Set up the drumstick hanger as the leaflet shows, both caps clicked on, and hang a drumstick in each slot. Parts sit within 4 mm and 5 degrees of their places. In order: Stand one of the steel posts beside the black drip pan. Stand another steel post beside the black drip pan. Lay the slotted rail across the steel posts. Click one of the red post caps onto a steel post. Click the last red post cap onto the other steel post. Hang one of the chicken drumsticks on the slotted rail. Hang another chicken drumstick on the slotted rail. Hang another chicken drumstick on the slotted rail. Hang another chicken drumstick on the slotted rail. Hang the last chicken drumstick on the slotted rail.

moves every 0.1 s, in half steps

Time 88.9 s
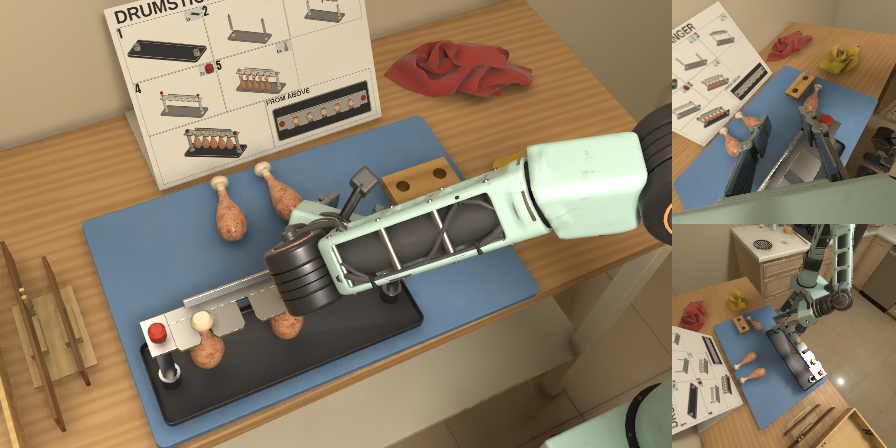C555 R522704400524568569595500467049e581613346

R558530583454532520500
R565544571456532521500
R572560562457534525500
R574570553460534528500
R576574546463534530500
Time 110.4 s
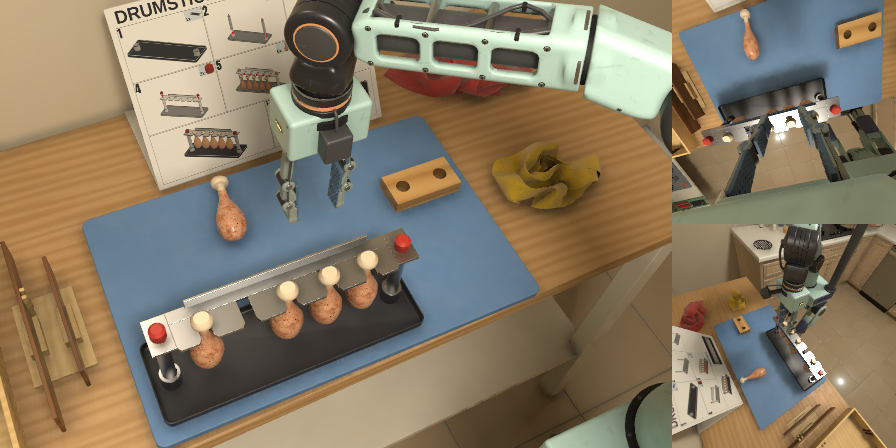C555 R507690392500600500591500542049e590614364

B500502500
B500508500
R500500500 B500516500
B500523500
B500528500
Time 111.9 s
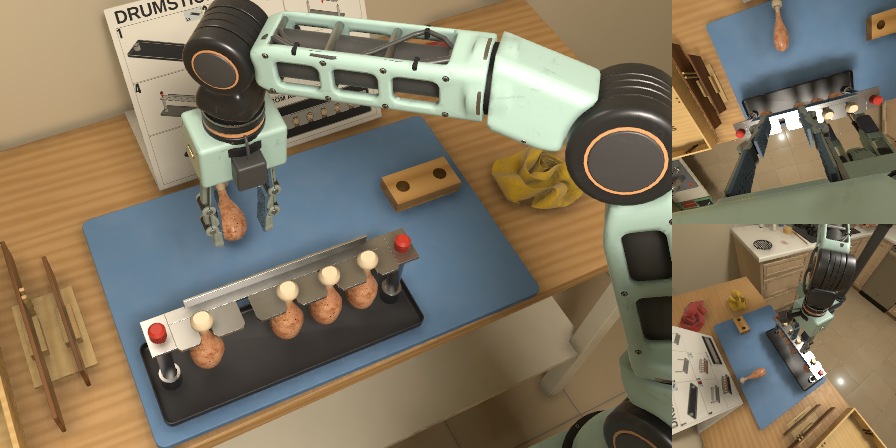C555 R485690382500600500591500542049e568614354

hold
R496508509
R494518523500502500500
R490532536
R487542548500504500500
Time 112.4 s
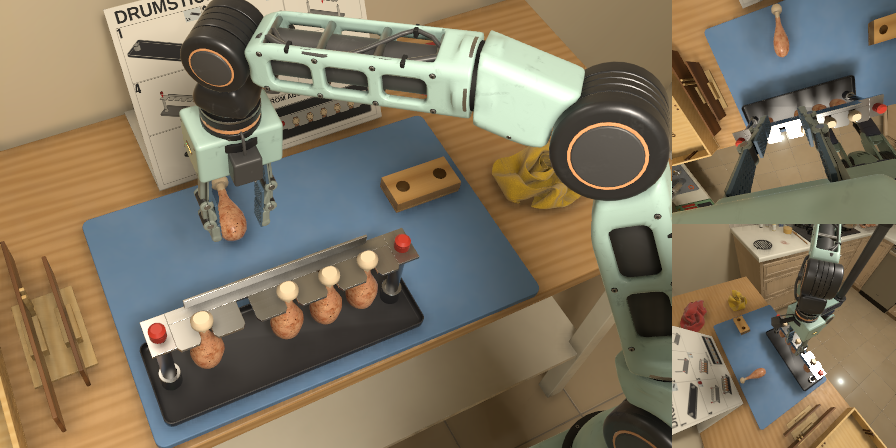C555 R483695388500600500591500540049e566616357

R483554561500506500500
R481562570500506500500
R481568577500506500500
R479570579501506502500
R480570581502506501500
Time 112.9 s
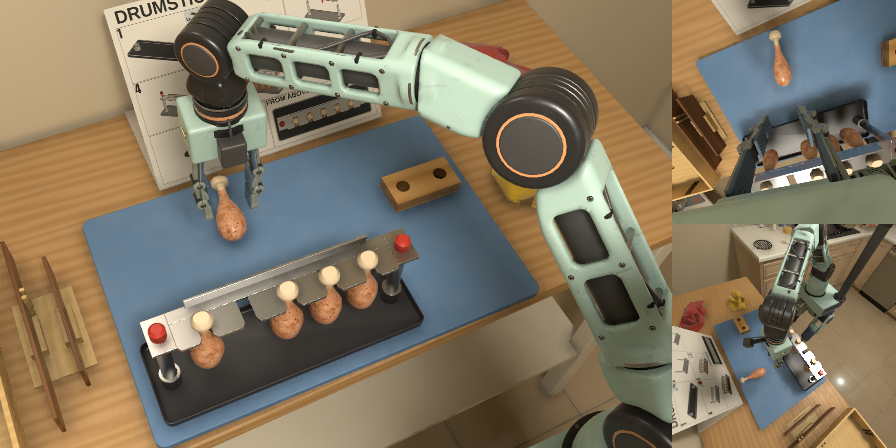C555 R478713408500600499594500535049e557629369

R481568578502506501500
R481568577500504500500
R483566576500504500500
R484560567502504501500
R487548554502504501500
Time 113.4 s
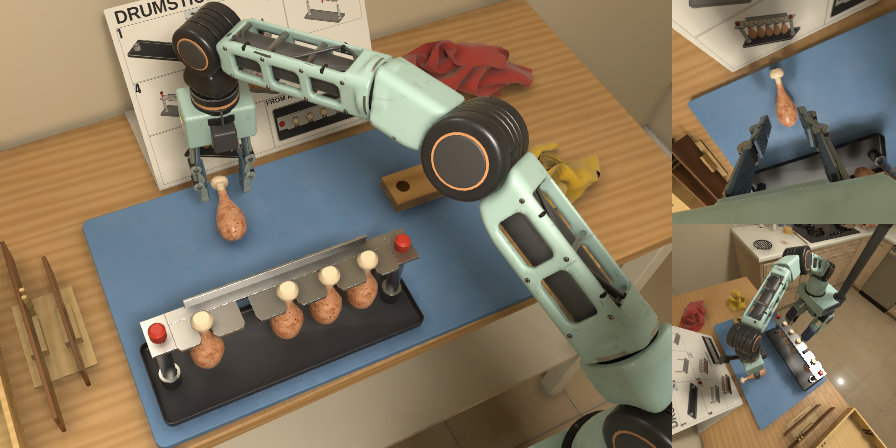C555 R474730427501600499595500531049e547650379

R490532538
R491524528502502501500
R496510514
hold
hold
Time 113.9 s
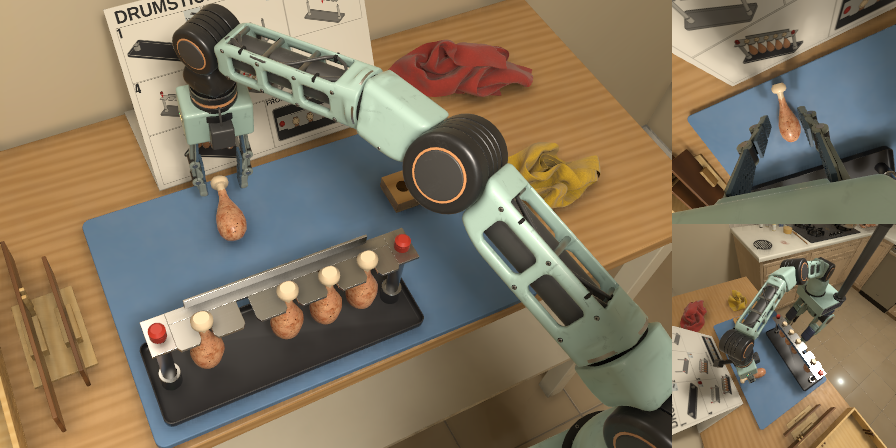C555 R473734432500600500595500530049e544658381

hold
hold
R500516500
R500534500
R500548500
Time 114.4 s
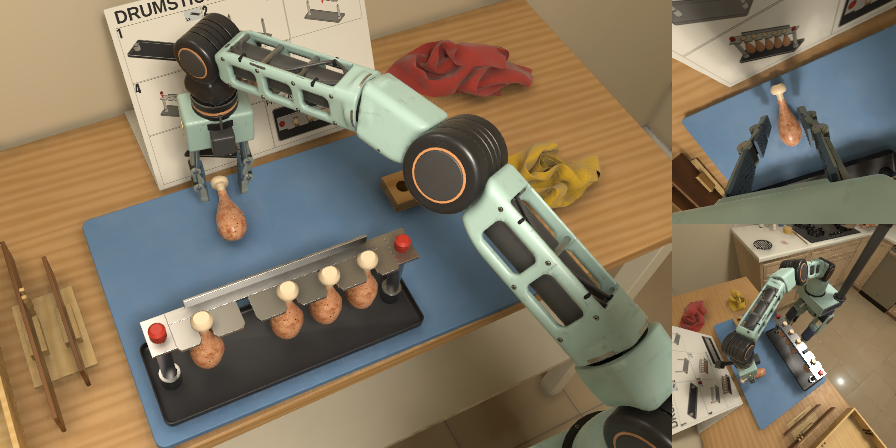C555 R473739432500600500595500530049e544659382

R500550500
R500544500
R498534501
R500516500
hold
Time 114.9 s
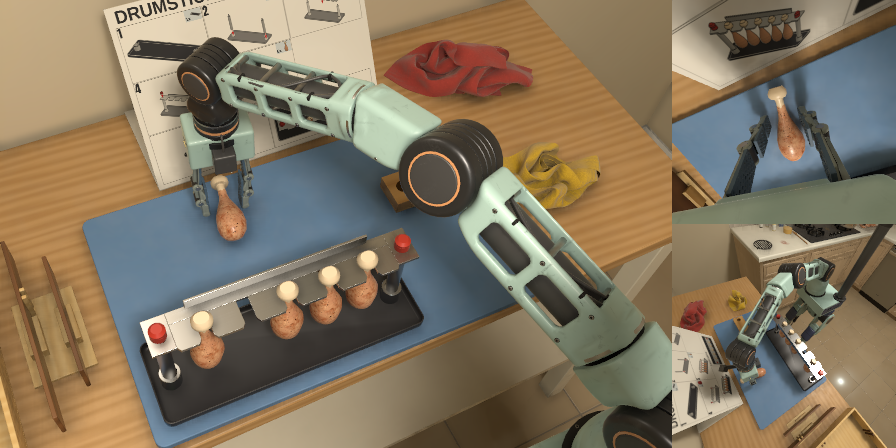C555 R473748432500600500595500530049e544662383

R500498500
R498500501500500500476
hold
R500500500
hold
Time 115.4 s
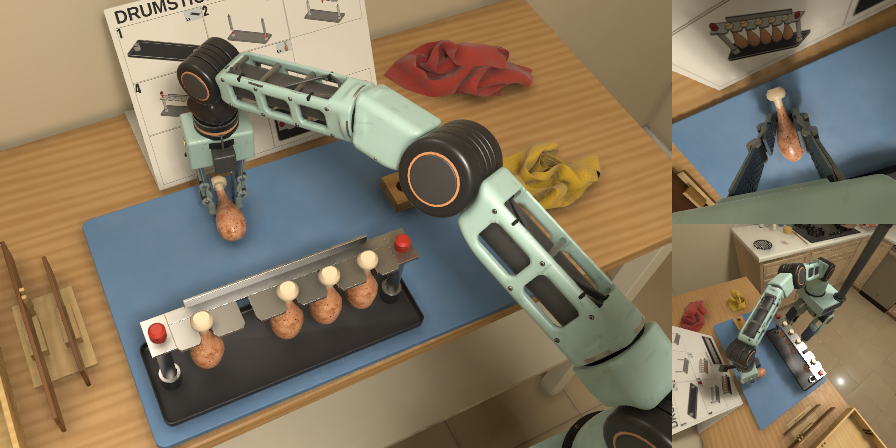C555 R473748432500600500595500530028e544662383

hold
hold
R500484500
R499466498
R500446487502504501500
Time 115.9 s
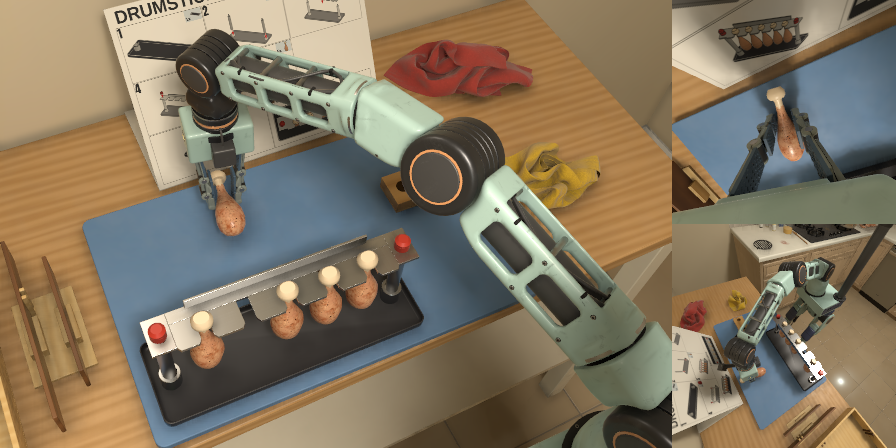C555 R472743432500600501596500529028e544661382

R501434475504506501500
R500420458507510502500
R498414442511514503500
R497414426516516504500
R498420415518520503500
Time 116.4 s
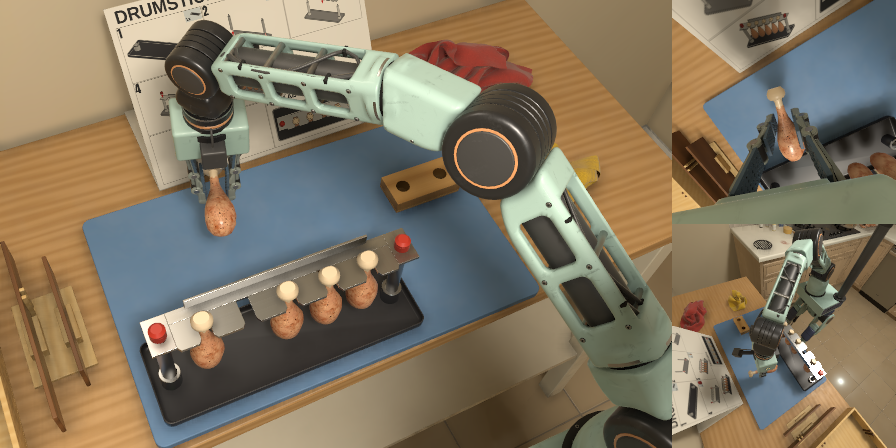C555 R472722417497599512598500518028e550638372

R498422409517522501500
R498424409519522501500
R498424407519522501500
R497422405520520498500
R497428405522520498500
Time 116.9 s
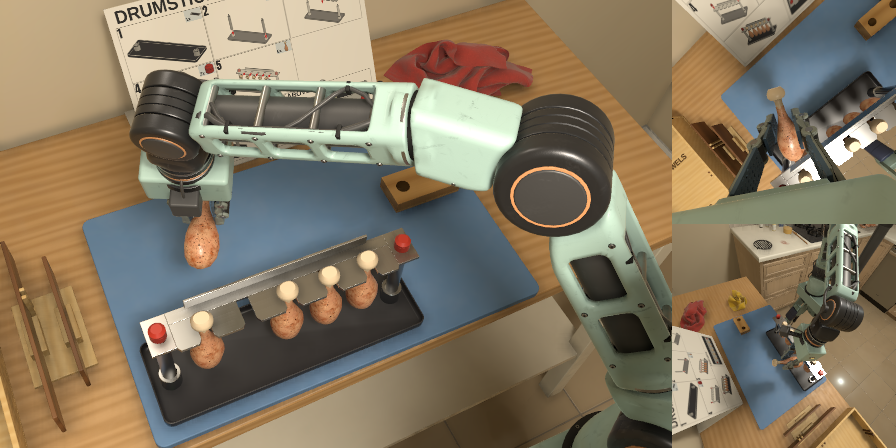C555 R471701392501595531600500498028e554620350

R497438405524520497500
R500454400532518497500
R503474395540514494500
R503496389550508492500
R505514388558504491500
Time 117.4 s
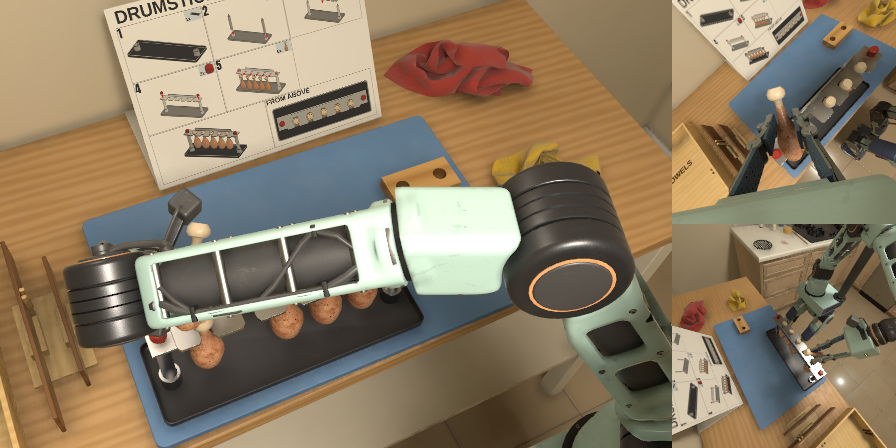C555 R472693363510576564599500485028e551617329

R513532394564498492500
R522544410562490492500
R534562432563478494500
R544572458560468497500
R555584488555458503500
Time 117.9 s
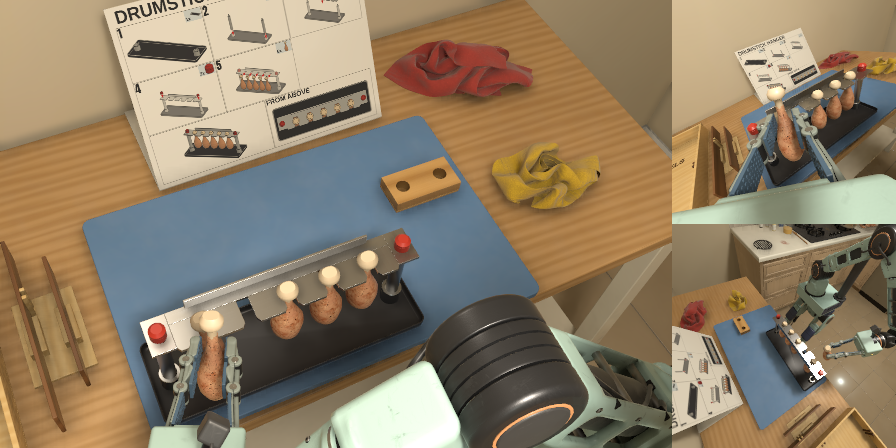C555 R480708345495527596600500505028e540626306

R558586512547454505500
R554578528538456508500
R548566534531462507500
R536548529521472506500
R523530520512482505500
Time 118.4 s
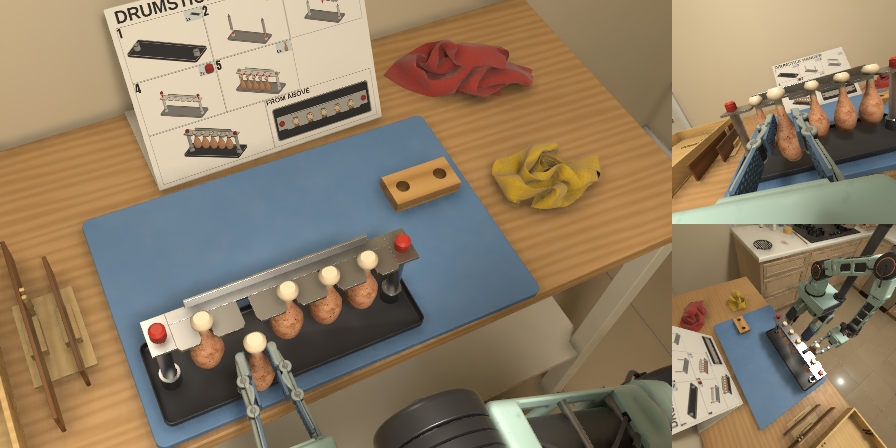C555 R492726351460496591592500540028e532641294

R512514511505492503500
hold
R500500500500502500500
hold
hold
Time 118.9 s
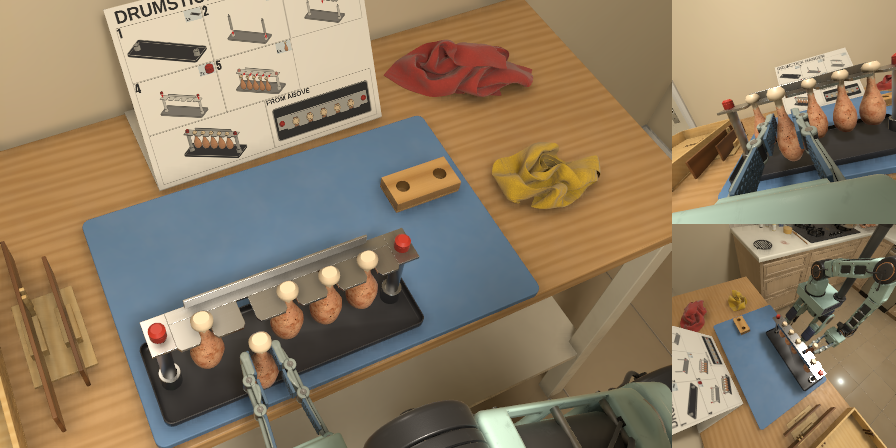C555 R493727352458494591591500542028e530644293

hold
hold
R496500509499500502500
R492500521
R488500531
R485500536501500502500
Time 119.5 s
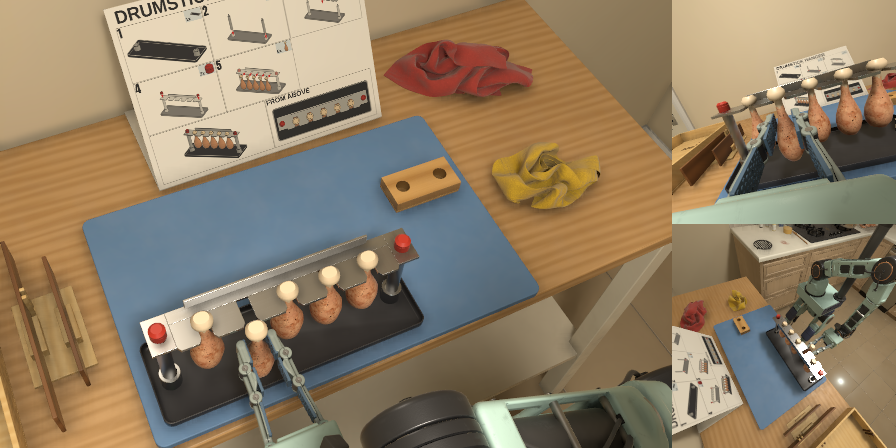C555 R491727356458494591591501542028e529644295

R484500538
R484500536
R487502527
R491502519
R495504510
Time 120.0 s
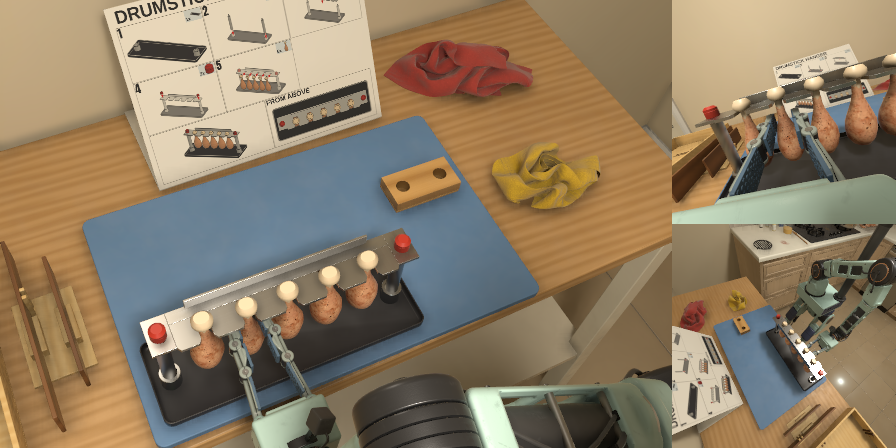C555 R488728365458493591591502542028e527645299

R497504505
hold
hold
hold
R502500499498500501513
hold
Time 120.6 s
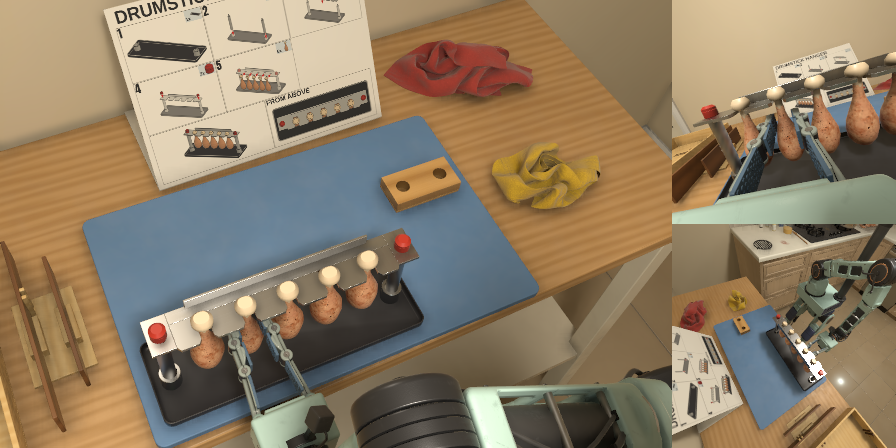C555 R487728365458494591591502542029e527645300

hold
hold
R502502493
R508500483
R512500471
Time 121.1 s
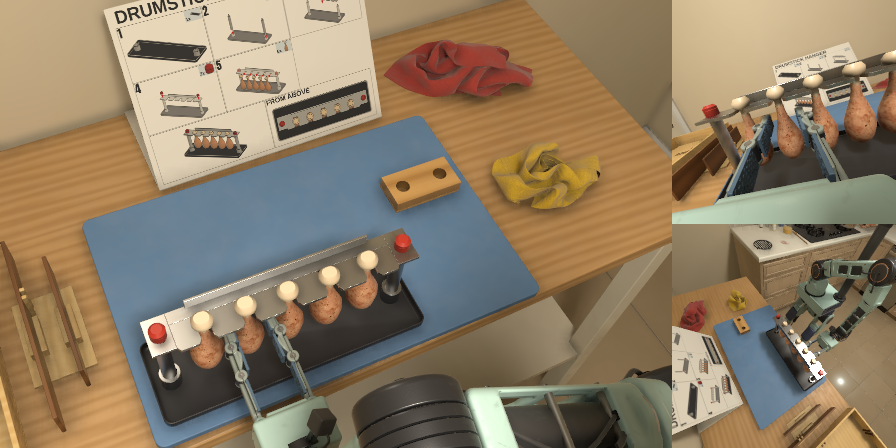C555 R488728364458494591591502542041e527645299

R518498461
R523494451
R527490442
R528484440502500499529
R529478435
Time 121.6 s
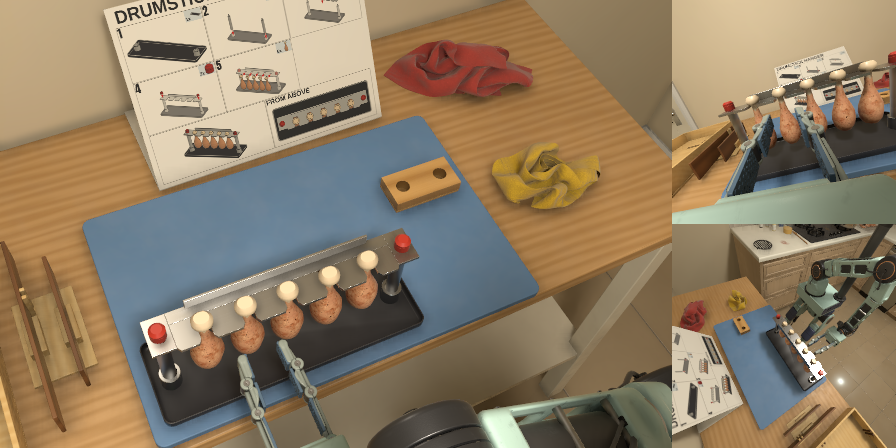C555 R495726350458494591591502542041e531643292

R526478440
R521482452
R514488471
R507494488
hold
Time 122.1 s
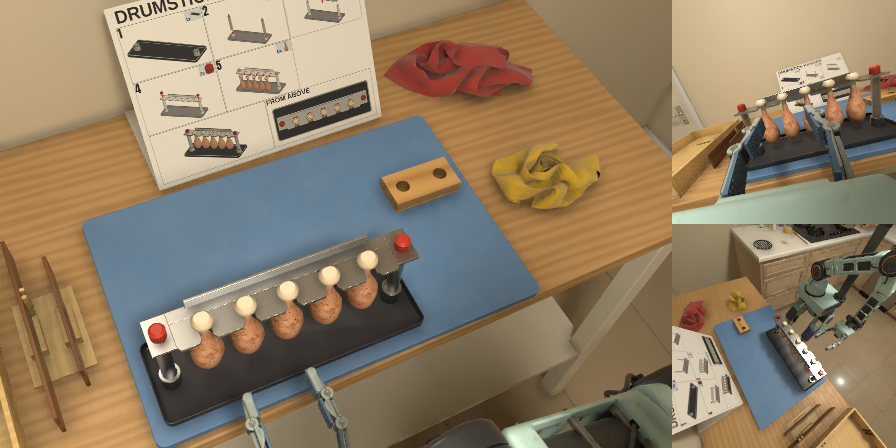C555 R500722339458494591591502542070e536639287

hold
hold
hold
hold
hold
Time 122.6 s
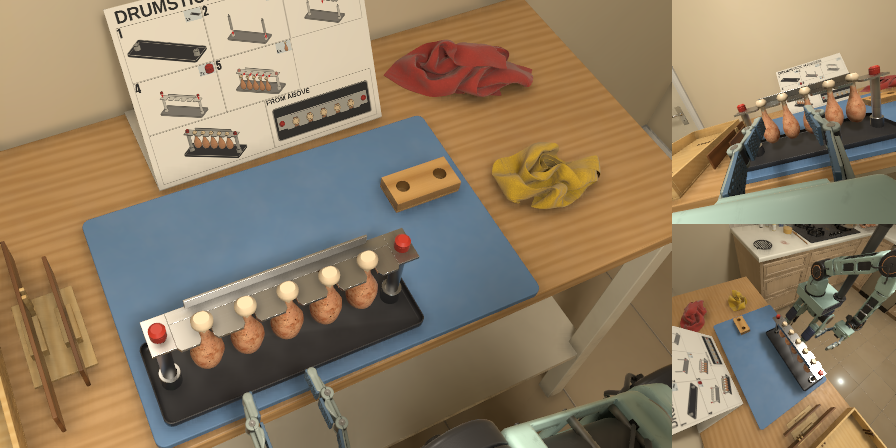C555 R500722339458493591591502542070e536640287

hold
hold
hold
hold
hold
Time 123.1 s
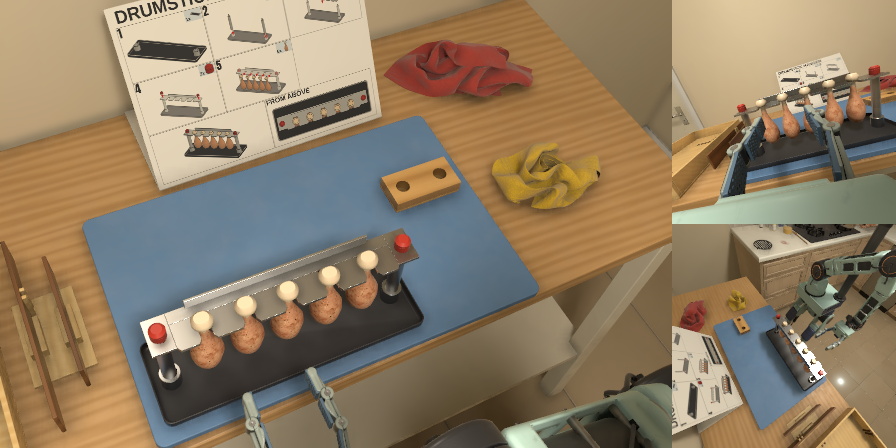C555 R500722339458493591591502542070e536640287

done
